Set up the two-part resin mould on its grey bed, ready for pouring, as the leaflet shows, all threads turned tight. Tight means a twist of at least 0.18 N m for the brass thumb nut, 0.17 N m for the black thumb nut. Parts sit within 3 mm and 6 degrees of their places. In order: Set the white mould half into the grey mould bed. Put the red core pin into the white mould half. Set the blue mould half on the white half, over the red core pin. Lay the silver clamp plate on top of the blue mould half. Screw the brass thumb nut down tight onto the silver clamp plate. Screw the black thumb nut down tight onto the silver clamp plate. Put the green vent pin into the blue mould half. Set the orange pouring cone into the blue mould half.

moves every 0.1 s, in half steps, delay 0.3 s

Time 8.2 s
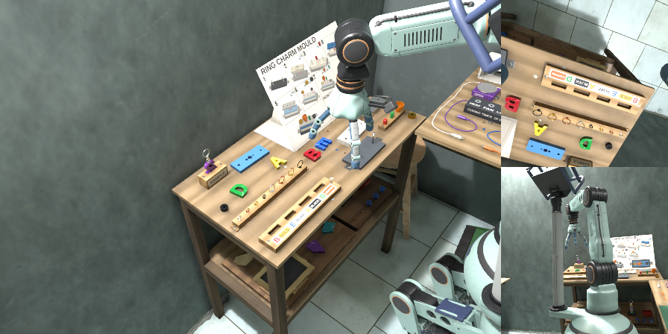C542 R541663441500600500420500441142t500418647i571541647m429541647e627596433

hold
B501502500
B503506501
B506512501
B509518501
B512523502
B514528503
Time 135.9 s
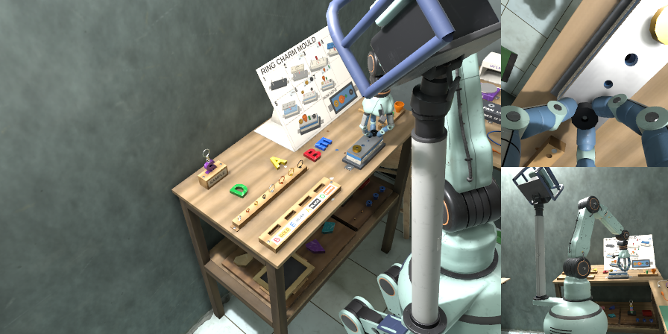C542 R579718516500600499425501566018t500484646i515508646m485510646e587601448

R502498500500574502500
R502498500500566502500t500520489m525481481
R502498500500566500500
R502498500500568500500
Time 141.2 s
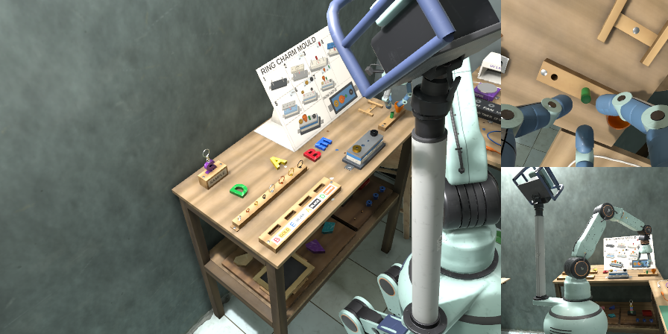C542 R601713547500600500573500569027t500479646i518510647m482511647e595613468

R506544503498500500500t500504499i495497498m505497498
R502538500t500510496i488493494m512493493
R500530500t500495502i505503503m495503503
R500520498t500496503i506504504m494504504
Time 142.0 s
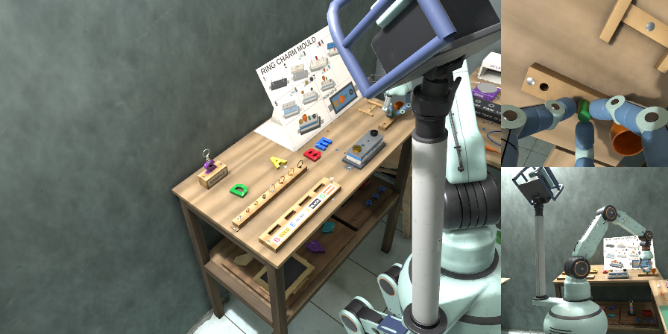C542 R602724547500600499573501569018t500482646i514508646m486508646e595617473

Rt500507500i495497500m506497500
Rt500507499i495497500m505497500
Rt500507499
Rt500506499i495497499m505497499
Rt500505500i495497500m505497500
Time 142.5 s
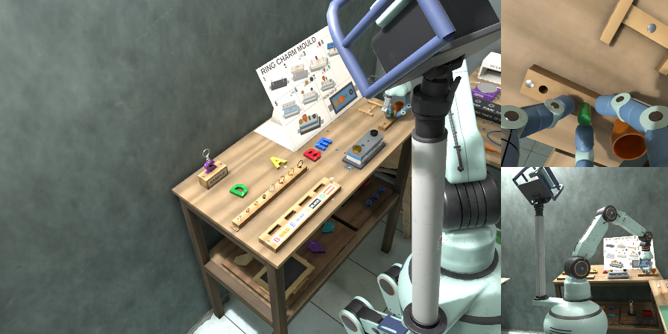C542 R602724548500600499573501569022t500482647i517510647m484509647e595617473

Rt500499500i495497500m501499500
Rt500502498i497498498m504497497
Rt500506496i493496495m508495494
Rt500509496i492496494m511494494
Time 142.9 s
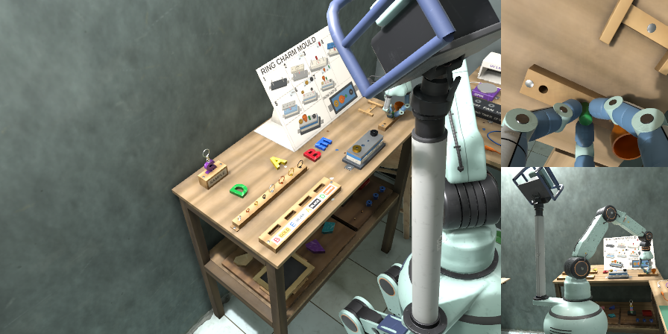C542 R602724548500600499573501569010t500489647i511507647m488507647e595617473

Rt500507497i493497496m508496496
hold
R500496500
R500490500
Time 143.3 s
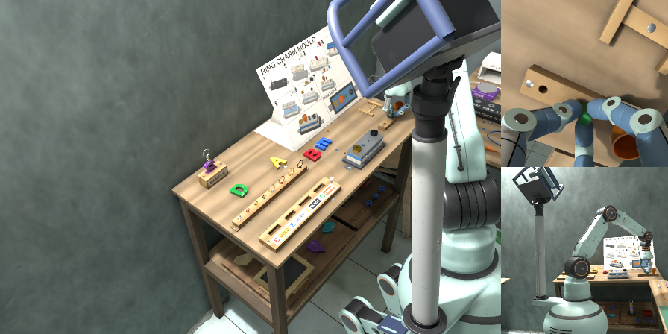C542 R602724548500600499573501569008t500489646i510506646m489506646e595617473

R500474500
R498456496
R482442476500498500500
R466436453
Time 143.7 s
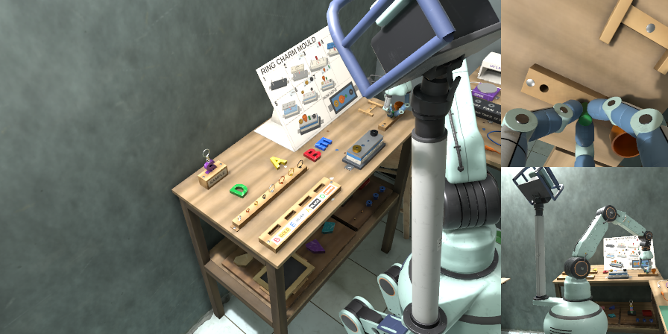C542 R602723548500600499573501569008t500489646i511506646m489507647e595617473

R452448432500498500500
R442466421500496500500i493496496m508494495
R438482415t500507497i492495496m509493495
R438492415498496500500t500508496i491495494m510493494
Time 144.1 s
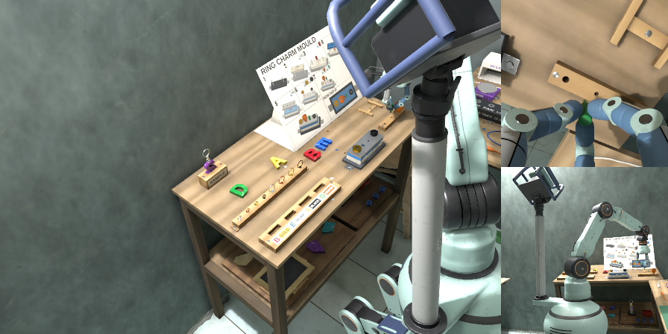C542 R598711542500600500572500569008t500489646i511506646m489507647e593610464

R440498417498496500500i490495494
R445504425
R454510436500498500500
R465516451
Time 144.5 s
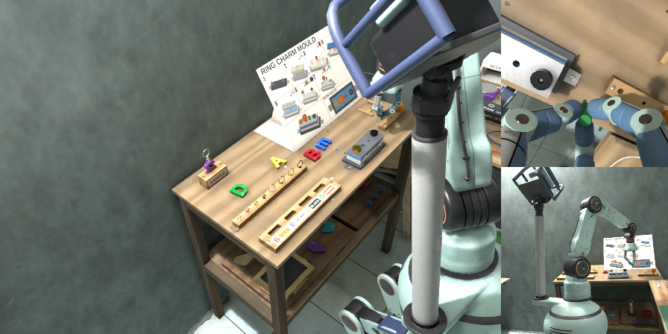C542 R585706524500600500570500571008t500489646i511506646m489506646e589601448

R479522474
R493524491
R498516498
hold
